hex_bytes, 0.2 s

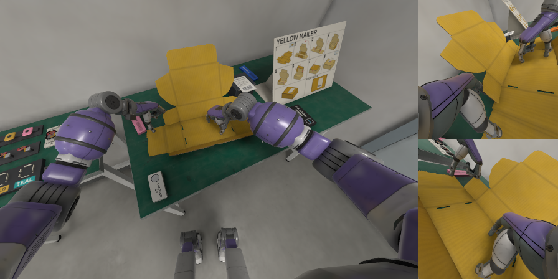R 26 521 386, 0 100 -1, -66 1 76, 46, tips 15 4 123, 15 87 124, 6 44 74, -10 40 66. L -224 499 392, 18 98 -7, -47 2 -88, 53, tips 15 -1 125, 14 -94 126, 6 -44 74, -10 -40 65. Base. Head -4 59. Camera 1317, 0 86 52, 100 0 0

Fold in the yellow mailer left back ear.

8008008008008008007298008008008008008008008008008008008009FE7FE7607856BF75B6368008008008057E77F8800800800800800800800800800800800
